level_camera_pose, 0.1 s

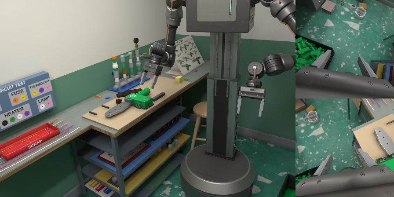R -48 538 1377, -39 86 -32, -64 0 77, 80. L 426 609 1093, -27 82 -51, -88 0 48, 84. Base. Camera 797, -3 41 91, 100 8 0
R488634594461586468436500577080 L607652523473582449412500548084 B500500500

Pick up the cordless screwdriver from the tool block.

R487635594461587468436500577080 L606653523473582449412500548084 B501500492
